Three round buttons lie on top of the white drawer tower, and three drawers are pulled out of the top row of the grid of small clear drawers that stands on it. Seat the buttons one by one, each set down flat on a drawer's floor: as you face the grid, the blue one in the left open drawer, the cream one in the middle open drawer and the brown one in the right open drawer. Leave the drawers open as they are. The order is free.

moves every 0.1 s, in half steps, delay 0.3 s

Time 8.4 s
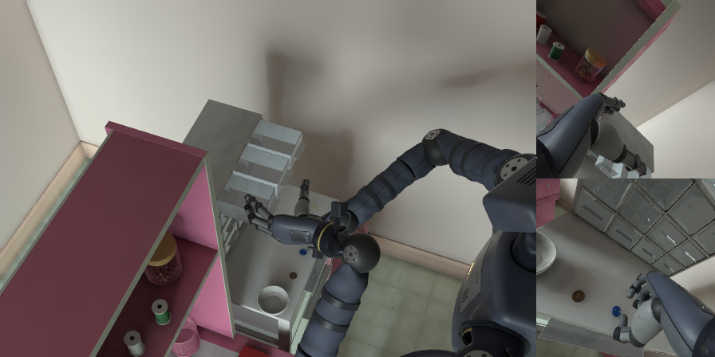C553 R514906490500600500414500551018t517524606i517570608m506544574r490540566l478539559e600835521 L497773445477521595596489526096t515512623i521394624m504394625r487393622l472396602e510819356

R502516501
R502524501
R500526500
R501524498
R501518498
R500514500
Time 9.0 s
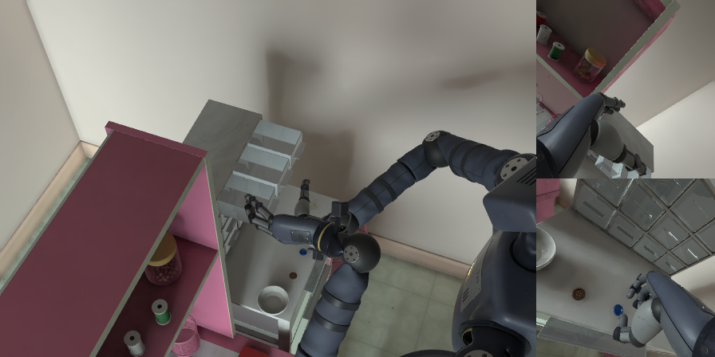C553 R514909490500600500414500551018t517524606i517570608m506544574r490540566l478539559e601836520 L497773445477521595596489526096t515512623i521394624m504394625r487393622l472396602e510819356

R500510500
hold
hold
Rt500504500i500496500
Rt500505500
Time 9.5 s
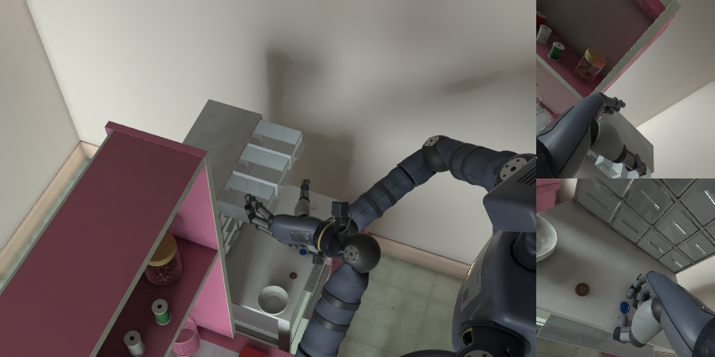C553 R514914490500600500414500551018t517524606i517570607m506544574r490540566l478539559e600838518 L497773445477521595596489526096t515512623i521394624m504394625r487393622l472396602e510819356

Ri500495500
Ri500495500
Rt500501500
Rt500502500i500495500
Rt500503500i500495500
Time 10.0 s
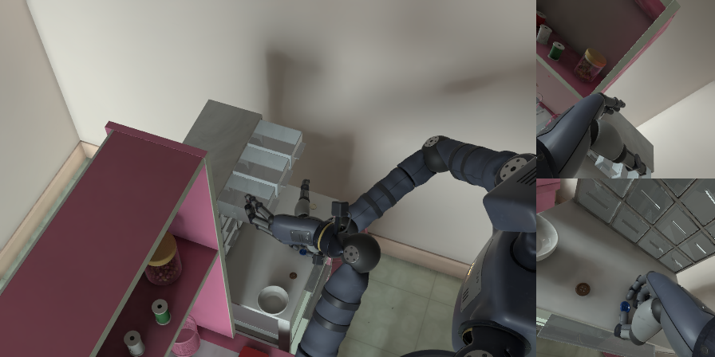C553 R514914490499600500414500551011t517529606i517565607m506544574r490540566l478539559e600838518 L497773445477521595596489526096t515512623i521394624m504394625r487393622l472396602e510819356

Rt500499500i500499500
Rt501502499i501498499m500500499r500500499l501501499
Ri501497498m500500497r500500497l501500497
Rt501504498i501496498l501500497
R500494500t500504499m500500497r500500497
R500486500m500500497r500500497l500500498
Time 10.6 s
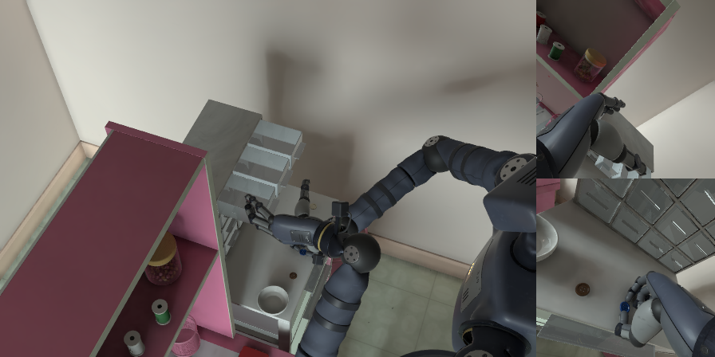C553 R514914490499600500414500551009t517529606i518562608m506544574r490540566l479539559e600838518 L497773445477521595596489526096t515512623i521394624m504394625r487393622l472396602e510819356

R499474502m500500497l500500498
R500468500m500500497r500500497l500501498e497482514
R500478500501498498500e495486509
Rm500500497r500501498l500501498
hold
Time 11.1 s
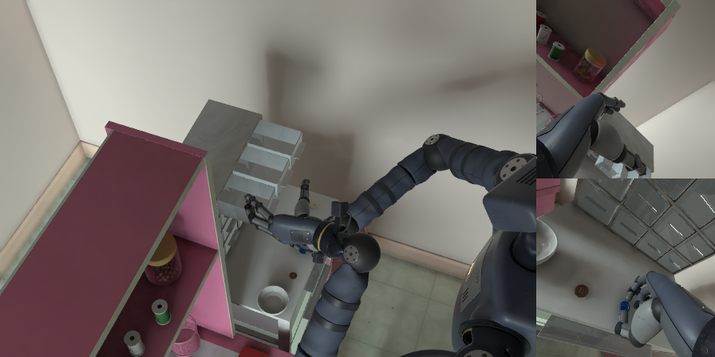C553 R514911490499600500414500551008t518530607i518562608m506544569r490540561l479539555e601837519 L497773445477521595596489526096t515512623i521394624m504394625r487393622l472396602e510819356

hold
R501478496503500510500r500501499l500501499
R505456493506498517500
R507442492510496523500
R506434490513494528500
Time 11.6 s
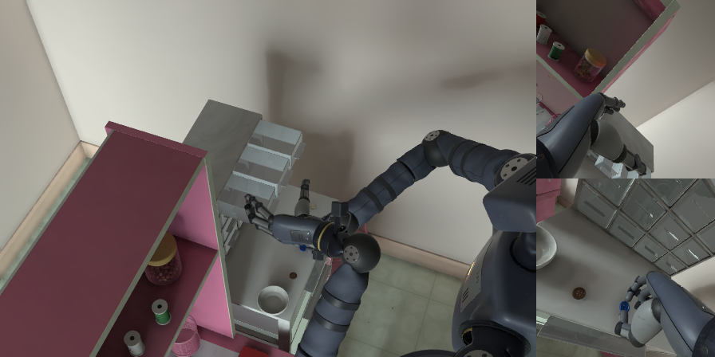C553 R514908490500600500414500551008t518530607i518562608m506544565r490541558l478540553e600835520 L497773445477521595596489526096t515512623i521394624m504394625r487393622l472396602e510819356

R506428490513494533500e526490516
R507426488513494533500e524488516
R507424488515494534500e523492513
R504420489515492534500
R496412488511490526500
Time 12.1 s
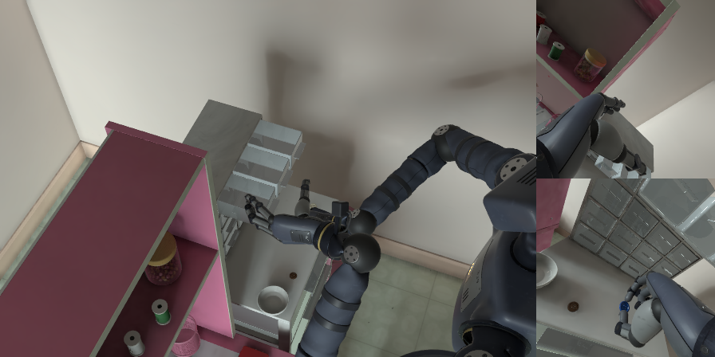C553 R515892488477597509415475546008t518530607i518562608m506544565r490541558l478541552e607833524 L497773445477521595596489526096t515512623i521394624m504394625r487393622l472396602e510819356

R489402485511488517500
R484396485509486510500e483464515
R480396484509486505500e476458517
R479396483507486503500e473458513
R479400483506486500500e472456513
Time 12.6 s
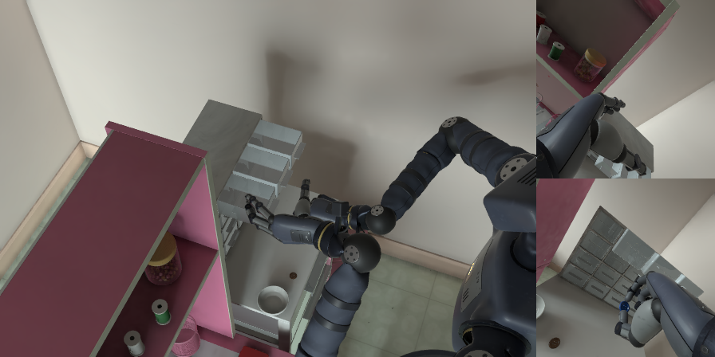C553 R513868485452586518421449534008t518530607i518562608m506544565r490541558l478541552e611830528 L497773445477521595596489526096t515512623i521394624m504394625r487393622l472396602e510819356

R468412490503486493500e462450509
R452426497499486480500
R441442503496488471500
R437456508495488468500
R436468510494488466500
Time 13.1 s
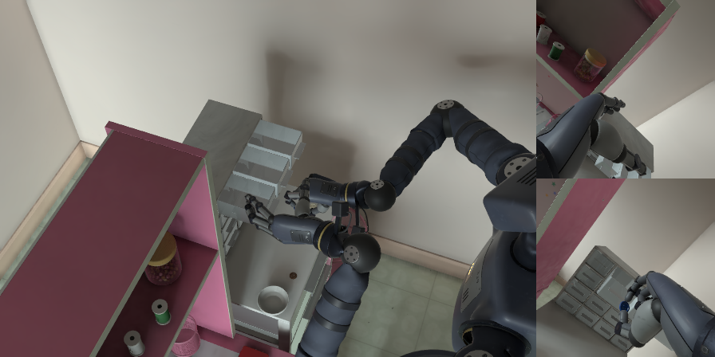C553 R507840481449585516418447520008t518530607i518562608m506544565r490541558l478541552e603818532 L497773445477521595596489526096t515512623i521394624m504394625r487393622l472396602e510819356

R437480514492490465500
R437496519491490467500
R438512523491488467500
R442524523492488471500
R452532518493492478500
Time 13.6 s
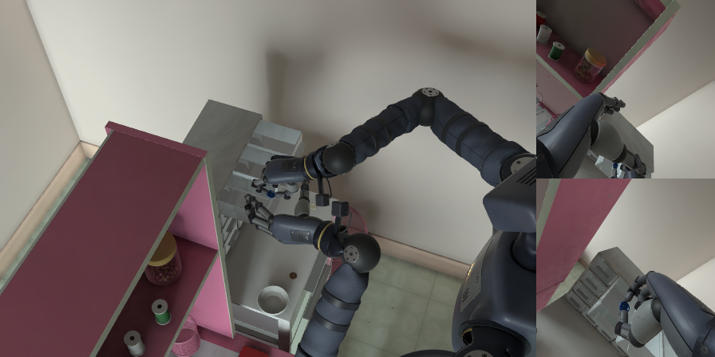C553 R491830484476597507404476512008t518530607i518562608m506544565r490541558l478541552e587804528 L497773445476521595596489526096t515512623i521394624m504394625r487393622l472396602e510819356

R472542513498496489500e476502480
R489546506500498496500
R499544504
R500542500
R500540500
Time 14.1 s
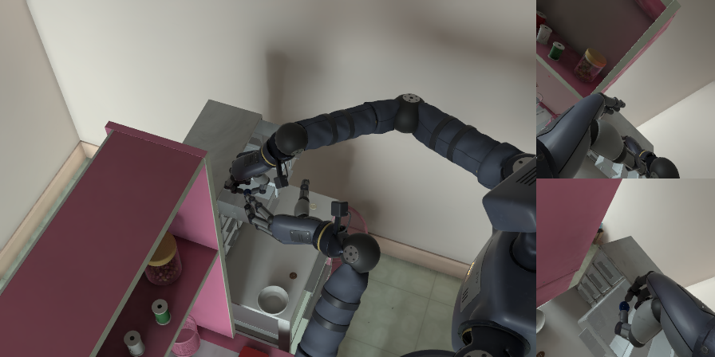C553 R477838489500600500400500504008t518530607i518562608m506544565r490541558l478541552e575802520 L497773445477521595596489526096t515512623i521394624m504394625r487393622l472396602e510819356

R498536499
R497534501
R495530502
R495526502
R497522503
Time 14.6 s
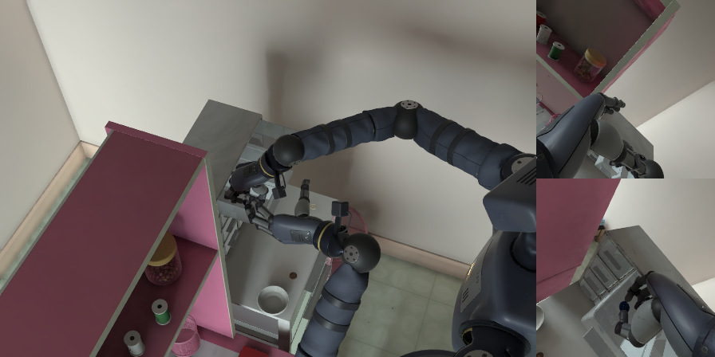C553 R477848489500600500400500504008t518530607i518562608m506544565r490541558l478541552e575806520 L497773445477521595596489526096t515512623i521394624m504394625r487393622l472396602e510819356

R497516501
R500512500
hold
R500502500
hold
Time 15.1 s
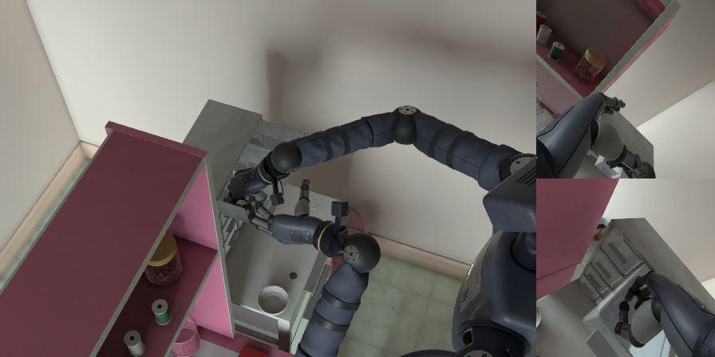C553 R476855489500600500400500504008t518530607i518562608m506544565r490541558l478541552e575810518 L497773445477521595596489526096t515512623i521394624m504394625r487393622l472396602e510819356

R500502500
Rt500503498i500497499r500501500
Rt500501500i500499500
Rt500499500i500501500r500499500
Rt500497500i500502500r500499500
Rt500496501i500504500
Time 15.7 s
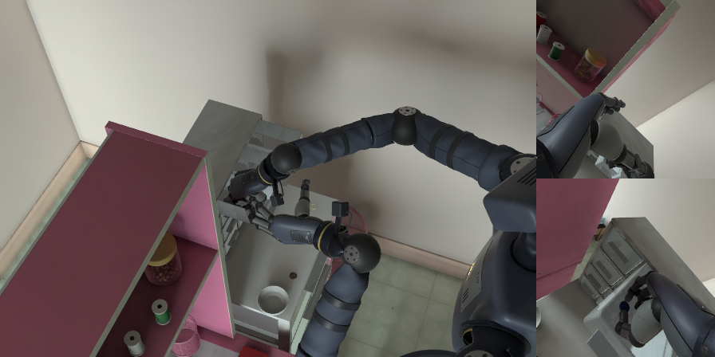C553 R476856489500600500400500504008t518530607i518562608m506544565r490541558l478541552e575810518 L497773445477521595596489526096t515512623i521394624m504394625r487393622l472396602e510819356

Rt500497500
Rt500499500
hold
R500498500
R501490498
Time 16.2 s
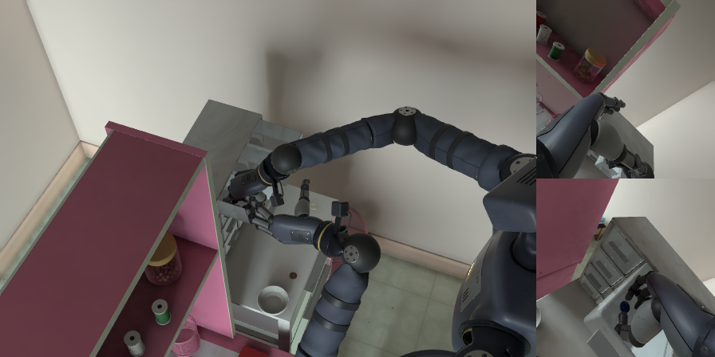C553 R476856489500600500400500504013t518527607i518566608m506544565r491541558l478541552e575810518 L497773445477521595596489526096t515512623i521394624m504394625r487393622l472396602e510819356

R503480499i500501500m500500501r500500501l500500501
R507466498i499501500m500499505r500499503l500500503
R510454497i499500500m500500506r500499506l500499503
R505440498m500500506l500500503e499468508
R505432498502500501500i500501500m500500504r499501503l501498503e497464507
R518426492502498507500i500501500m500500503r500500502l501498503e511468517
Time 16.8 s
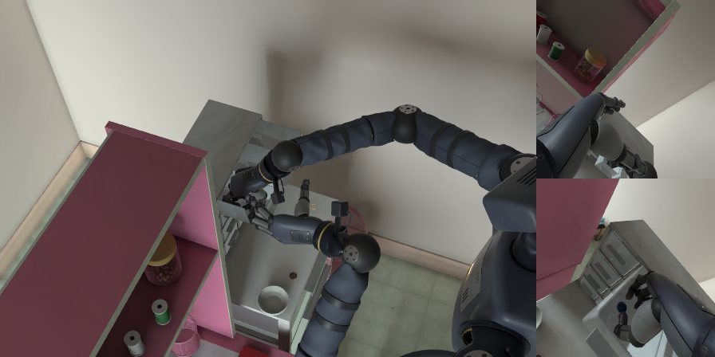C553 R477852489500600500400500504013t518527607i518567608m506544567r491541559l478541553e576808519 L497773445477521595596489526096t515512623i521394624m504394625r487393622l472396602e510819356

R534428485503496514500t499498500i500502500r500500502l501499503
R552446482508496524500r500500502
R568472479509496533500t499498500i499502500
R575494484510494536500i500501500
R577510495512494535500
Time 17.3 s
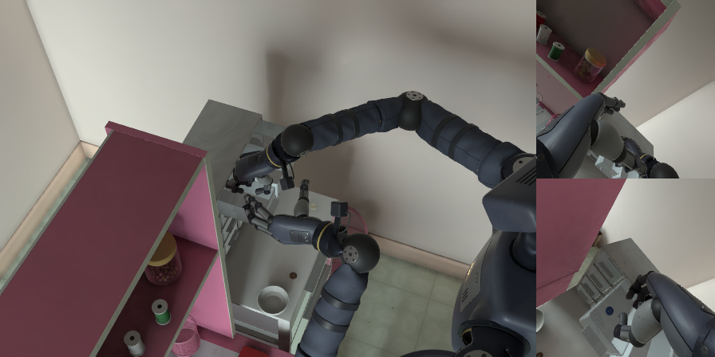C553 R481834487494600501400494503014t518526607i517568608m506543574r490540565l479539558e578801523 L497773445477521595596489526096t515512623i521394624m504394625r487393622l472396602e510819356

R579526511513494533500
R579540522514496531500
R575554533513500528500
R565564542511504521500
R546576552505510510500e575516505
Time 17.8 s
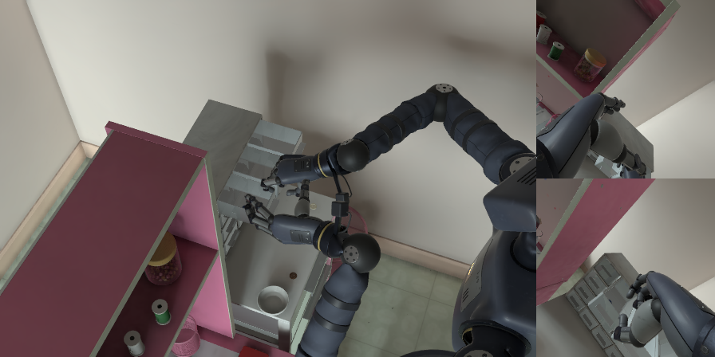C553 R500832485462592511407462496017t517524607i517570608m506544574r490540566l479539559e601807534 L497773445477521595596489526096t515512623i521394624m504394625r487393622l472396602e510819356

R529586558499516502500e549514500
R521590562497520497500e536518497
R519588561497520497500e528522494
R520588564497520497500e524520494
R521586562495520496500e517518494
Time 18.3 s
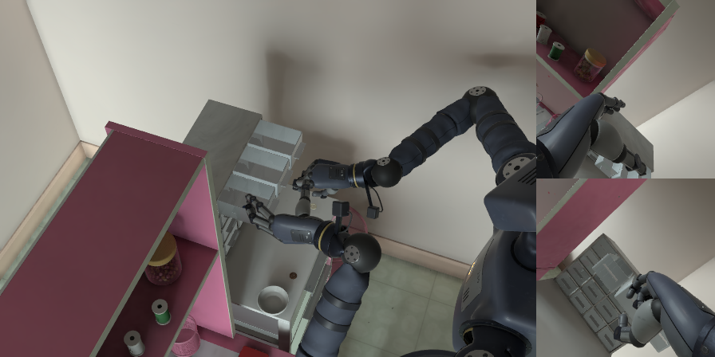C553 R515850498449584521414448499017t517524607i517570608m506544574r490540566l479539559e624814537 L497773445477521595596489526096t515512623i521394624m504394625r487393622l472396602e510819356

R517582556491520490500
R512580547486518482500
R505572538482514474500
R500566532481512471500
R499562530479512471500
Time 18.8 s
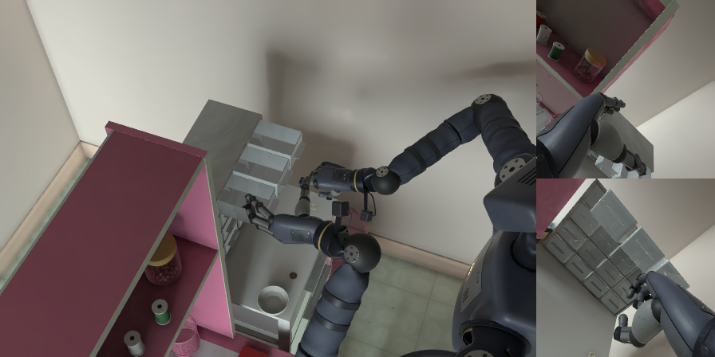C553 R520874515458587525413453518017t517524607i517570608m506544574r490540566l479539559e630819535 L497773445477521595596489526096t515512623i521394624m504394625r487393622l472396602e510819356

R501562530478512472500
R502558529481510476500
R501550524483510476500e467498498
R500538517486508482500e468494499
R499528515490506487500e477498498
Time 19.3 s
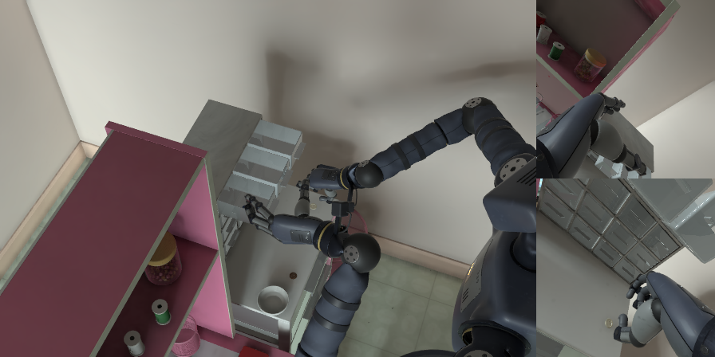C553 R522894524484598511408482535017t517524607i517570608m506544574r490540566l479539559e624821534 L497773445477521595596489526096t515512623i521394624m504394625r487393622l472396602e510819356

R501516509e488502498
R501504503499500497500e496502499
R502500501501500498500
R501500498
hold
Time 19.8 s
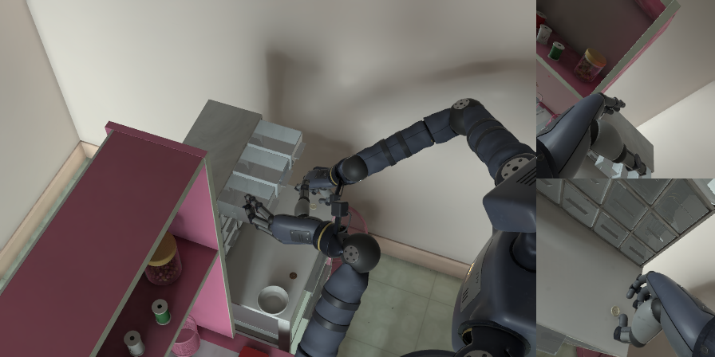C553 R523904528499600500409499542017t517524607i517570608m506544574r490540566l479539559e617820534 L497773445477521595596489526096t515512623i521394624m504394625r487393622l472396602e510819356

R500500500
R499510502
R499524502
R497534501
R499536504
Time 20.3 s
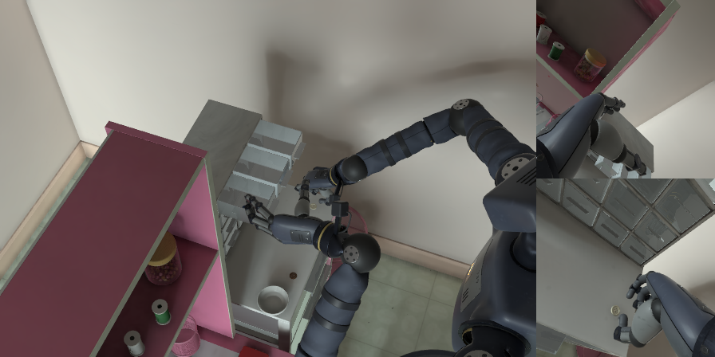C553 R523904528500600500409500542017t517524607i517570608m506544574r490540566l479539559e617821534 L497773445477521595596489526096t515512623i521394624m504394625r487393622l472396602e510819356

R499528502
R501520498
R500514500
R500510500
hold
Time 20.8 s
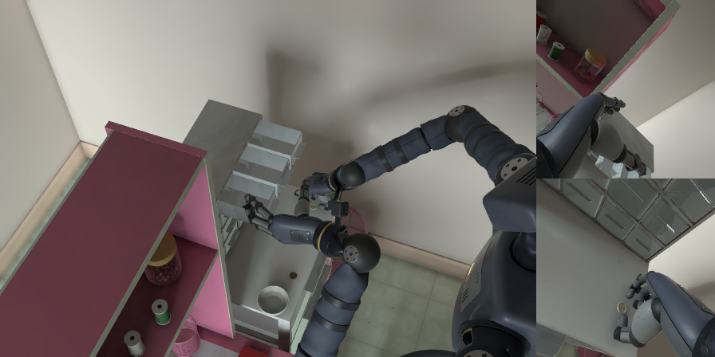C553 R523912529500600500409500542017t517524607i517570608m506544574r490540566l479539559e615825531 L497773445477521595596489526096t515512623i521394624m504394625r487393622l472396602e510819356

hold
Rt501505499i500496500
Ri500495500
Rt501504500
Rt500502500i500495500
Ri501495500
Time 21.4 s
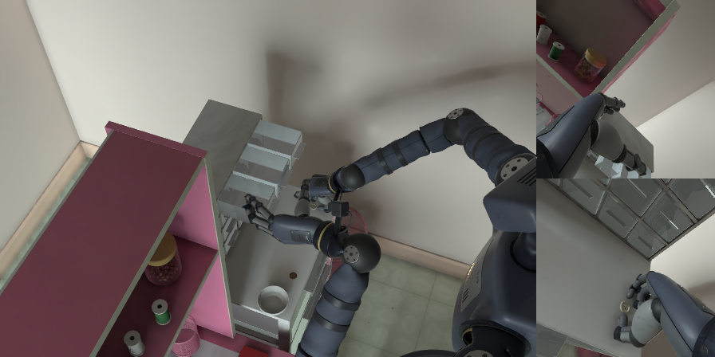C553 R523914529500600500409500542016t517525607i517569608m506544574r490540566l479539559e614826531 L497773445477521595596489526096t515512623i521394624m504394625r487393622l472396602e510819356

Rt500502500
R500502500t500499500i500499500
Rt500502499i500498499m500500498r500500498l500500499
R500500500m500500497r500500497l500500497
R500494500t501504499i501496499m500500497r500500497
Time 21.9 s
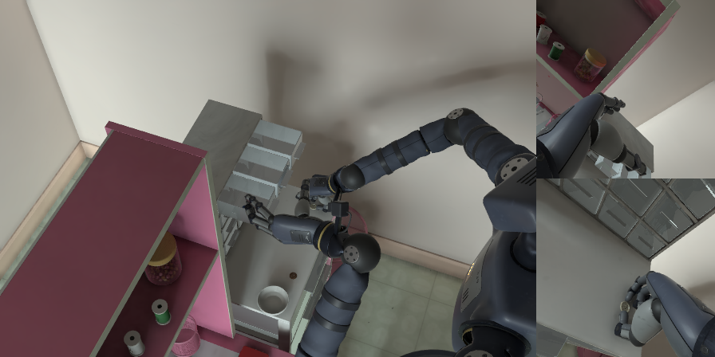C553 R523914529500600500409500542008t517529607i518562608m506543574r490540566l479539559e614826531 L497773445477521595596489526096t515512623i521394624m504394625r487393622l472396602e510819356

R500486500m500500497r500500497l501500497
R500474500t500504498m500500497r500500497
R500468500m500500497r500500497l500501498
R500478500
R500492500i500495498m500500497r500501498l500501498
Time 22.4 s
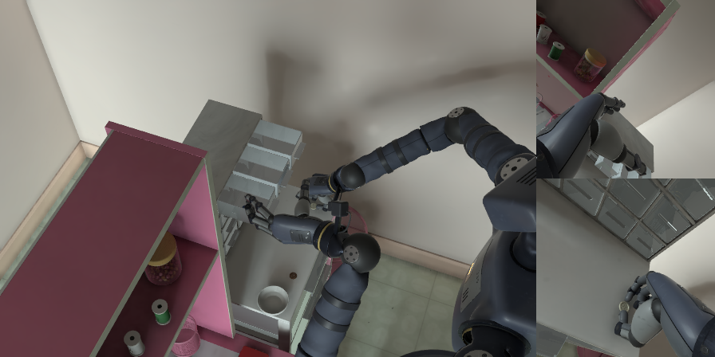C553 R523912529500600500409500542008t518530607i518562608m506544570r490540562l479539556e615825531 L497773445477521595596489526096t515512623i521394624m504394625r487393622l472396602e510819356

hold
hold
R500480494506498507500m500501499r499501498l500501499
R502458488514496514500
R504442484519496518500e531488510
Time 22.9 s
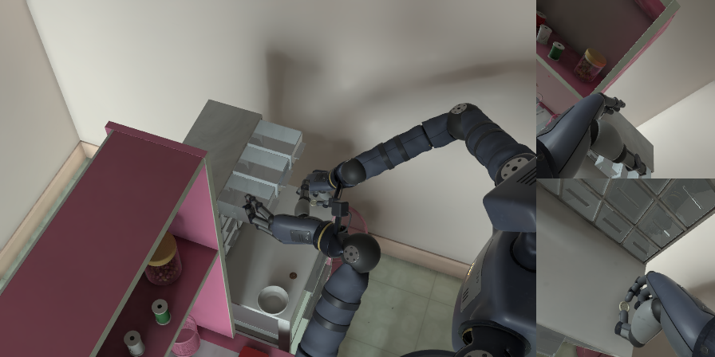C553 R523908529500600500409500542008t518530607i518562608m506544566r490541559l479541553e616823532 L497773445477521595596489526096t515512623i521394624m504394625r487393622l472396602e510819356

R505434481522496521500e531486510
R503426480525494525500
R503424480526494527500
R504422478526494527500
R502420477525492525500
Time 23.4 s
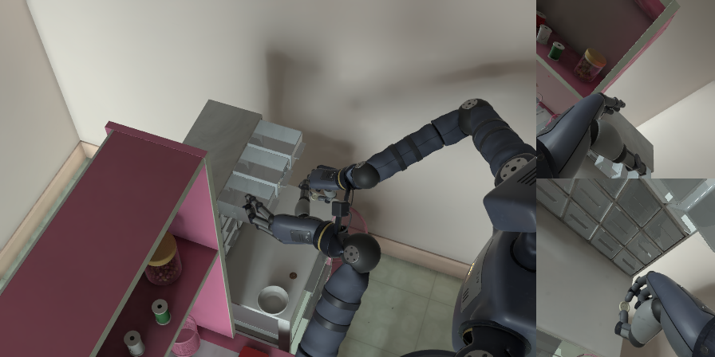C553 R523894525485598515409480537008t518530607i518562608m506545565r490542557l478542552e622821534 L497773445477521595596489526096t515512623i521394624m504394625r487393622l472396602e510819356

R497414473518492520500
R494406466512492513500
R489400462508490507500e496470511
R488402459505488504500e489468511
R488402459503490503500e484476507
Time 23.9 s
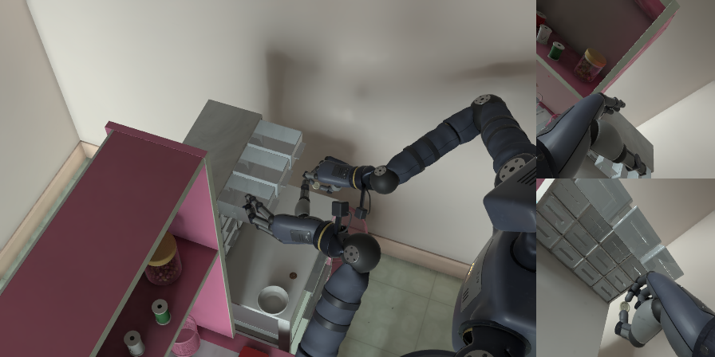C553 R522871519463587533415454524008t518530607i518562608m506545565r490542557l478542552e630819535 L497773445477521595596489526096t515512623i521394624m504394625r487393622l472396602e510819356

R485402462501490503500e480474507
R472410466497488497500
R459420473492490486500
R444438485487490478500
R434454494483490472500
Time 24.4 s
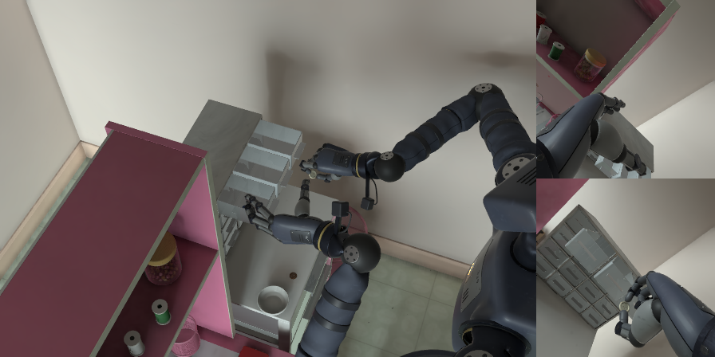C553 R518844509456584532414450514008t518530607i518562608m506545565r490542557l478542552e627811538 L497773445477521595596489526096t515512623i521394624m504394625r487393622l472396602e510819356

R429466501482490469500
R431476506480490469500
R432494515482490469500
R434510522484490470500
R441524525485490473500
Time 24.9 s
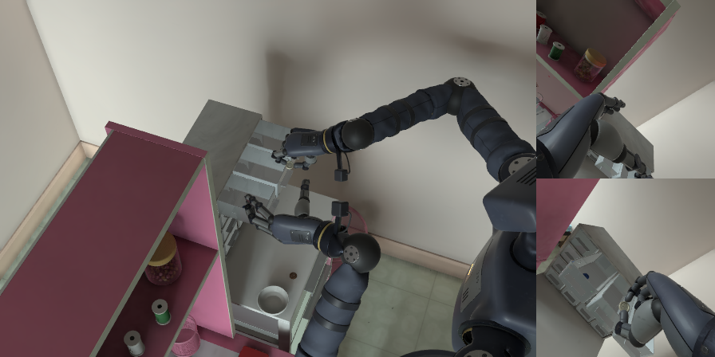C553 R502830506476596516404474511008t518530607i518562608m506545565r490542557l478542552e608805537 L497773445476521595596489526096t515512623i521394624m504394625r487393622l472396602e510819356

R451532522487492478500
R469542514492496488500
R487548506
R499546502e503514499
R502540501
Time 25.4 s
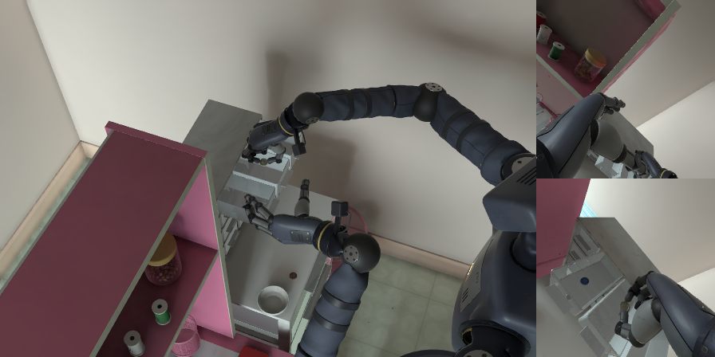C553 R487836511500600500400500504008t518530607i518562608m506545565r490542557l478542552e589802530 L497773445476521595596489526096t515512623i521394624m504394625r487393622l472396602e510819356

R502538501
R498538499
R495534502t500503499i501494497r500501500
R495530502
R495526502
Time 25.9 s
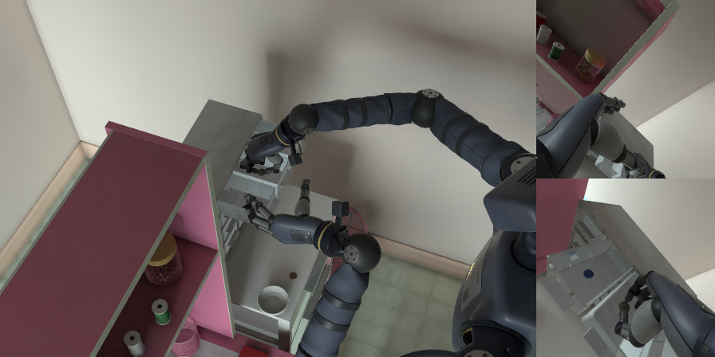C553 R486847511500600500400500504008t518530607i518562608m506545565r490542557l478542552e588806529 L497773445477521595596489526096t515512623i521394624m504394625r487393622l472396602e510819356

R497522501
R497516501
R498512499
hold
hold
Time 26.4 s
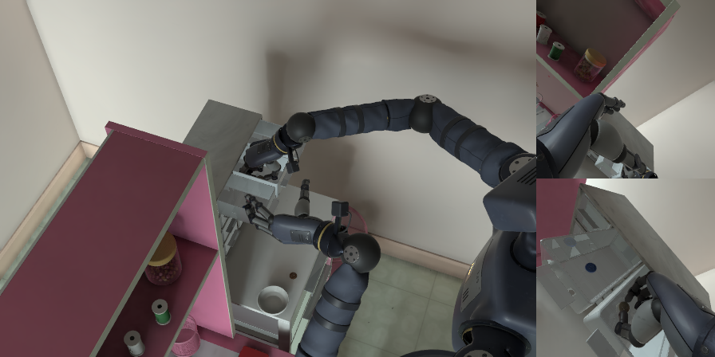C553 R485855512500600500400500504008t518530607i518561608m506545565r490542557l478542552e588810527 L497773445477521595596489526096t515512623i521394624m504394625r487393622l472396602e510819356

R500504500
hold
Rt500503498i501496498
Rt500501499i500499499
Rt500499500i500501500
Rt500497500i500502500
Rt500496500i500504500
Rt500496501
hold
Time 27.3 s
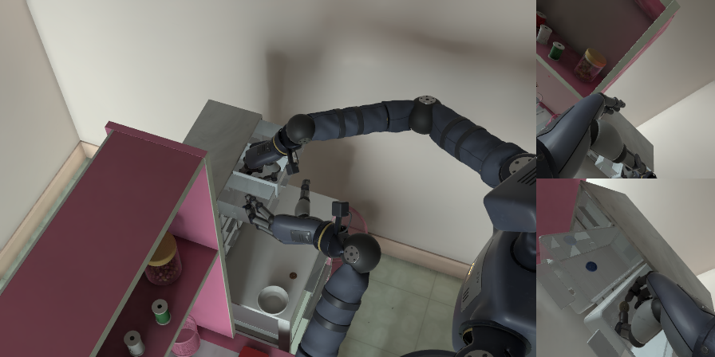C553 R485856512500600500400500504010t518529607i518563608m506545565r490542557l478542552e588810527 L497773445477521595596489526096t515512623i521394624m504394625r487393622l472396602e510819356

Ri499501501
R500500500
R503492499
R504480500t499498500
R505464498t500501499i500501499m500499503r500500502l500499502
R508454497t500502499m500499505r500498503
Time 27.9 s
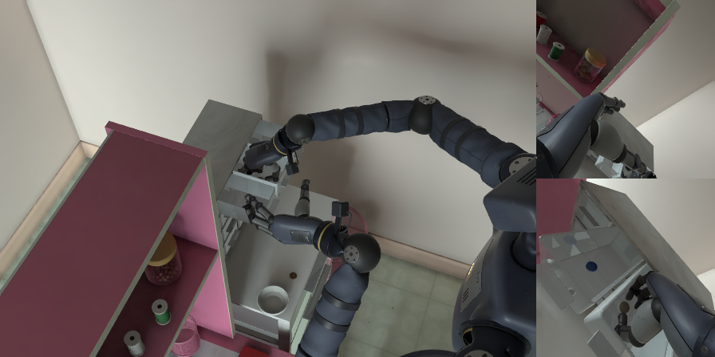C553 R485856512500600500400500504014t518526607i517566608m506545565r490542557l478542552e588810527 L497773445477521595596489526096t515512623i521394624m504394625r487393622l472396602e510819356

R505442498m500500506r500498504l501498503
R505434498m500500506r500500502l501498503e499466508
R515426495503498503500r500500502l500500502
R528426489506496511500t500498499i500502500r500500502l500500502
R548446482512492520500m500500501r500500502
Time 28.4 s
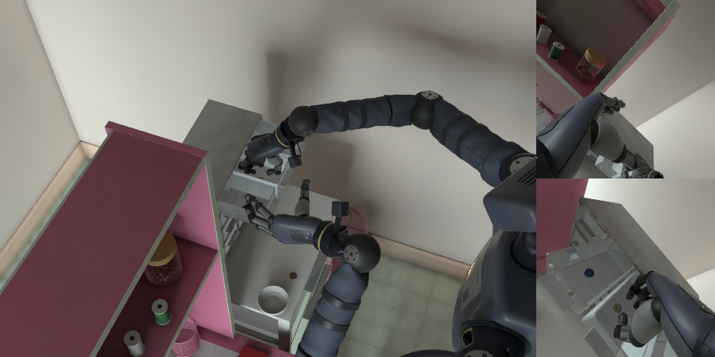C553 R486846511500600500400500504014t518526607i517567607m506544570r490541561l478540554e588807529 L497773445477521595596489526096t515512623i521394624m504394625r487393622l472396602e510819356

R561472474516488525500t499497500i499502500r500500502l501499503
R565490471516488530500r500500502l500500502
R560500467514488529500i500501500r500500502l500500502
R554516459514488529500
R548532452516488530500r500499501
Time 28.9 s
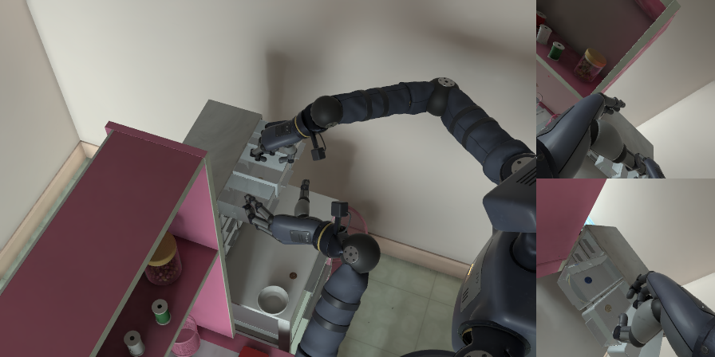C553 R495830507486599509401486498017t517525606i517569607m506543574r490541564l479539558e599802535 L497773445477521595596489526096t515512623i521394624m504394625r487393622l472396602e510819356

R545544449516488530500
R541552449513490528500
R526568450504496519500
R507586453495502507500e495558479
R498596456491506501500e485562473
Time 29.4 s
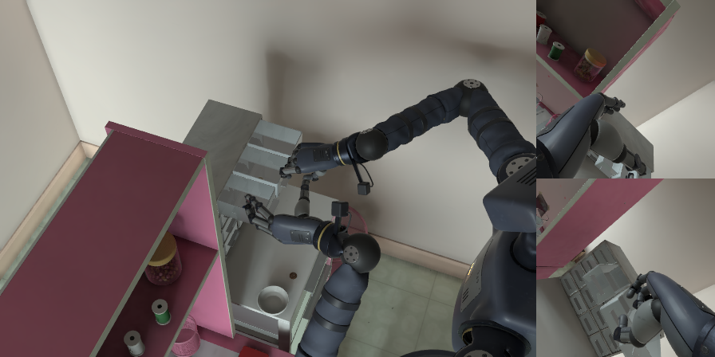C553 R509835496457588520410460483018t517524606i517570607m506543574r490540566l478539560e617809538 L497773445477521595596489526096t515512623i521394624m504394625r487393622l472396602e510819356

R495598457487508499500e487568467
R497596458487508499500e489570462
R497594458488506498500e490564460
R494590466489506489500e482552463
R489586474489508479500e469536469
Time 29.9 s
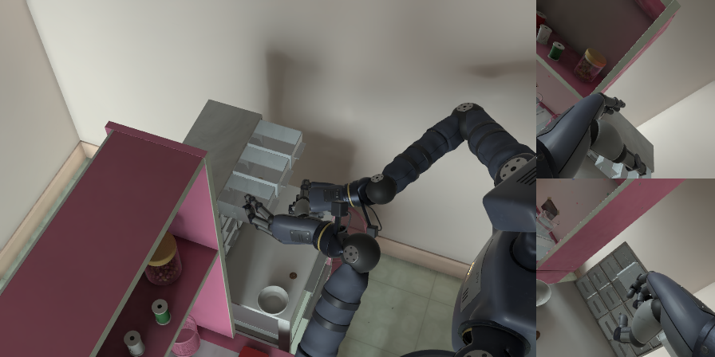C553 R511858483450585517413452486018t517524606i517570607m506543574r490540566l478539560e618825532 L497773445477521595596489526096t515512623i521394624m504394625r487393622l472396602e510819356

R486576482488510470500e458520475
R483566487489508468500e454508480
R485564490490508466500
R487560491489508468500
R488554491490506470500
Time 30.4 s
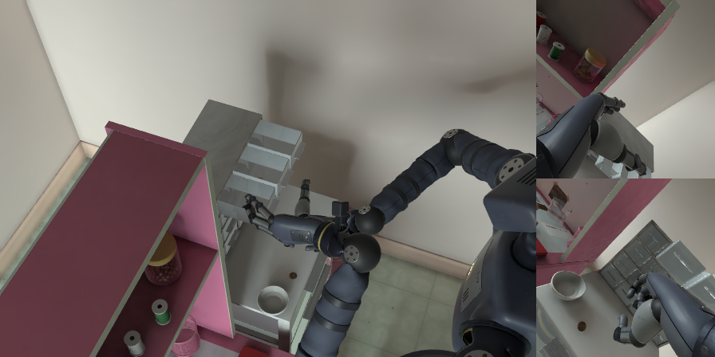C553 R509883475464593511407464498018t517524606i517570607m506543574r490540566l478539560e611838522 L497773445477521595596489526096t515512623i521394624m504394625r487393622l472396602e510819356

R488550493491504473500
R489538496493504480500
R493528495495504485500
R497514497
R500504500
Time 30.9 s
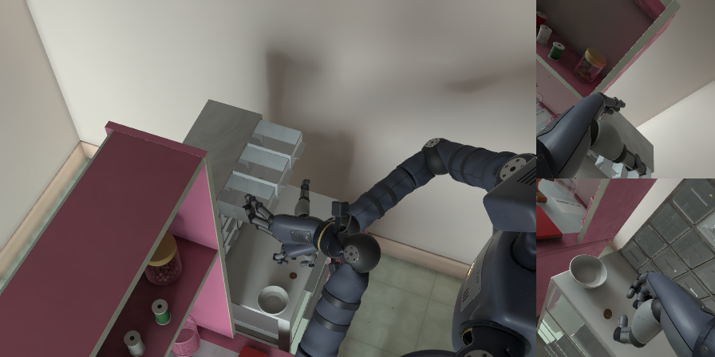C553 R507900472493600502400493506018t517524606i517570607m506543574r490540566l478539560e599839516 L497773445477521595596489526096t515512623i521394624m504394625r487393622l472396602e510819356

R500500500500500500500
R500500500
R500502500
R502512501
R502524501501500498500
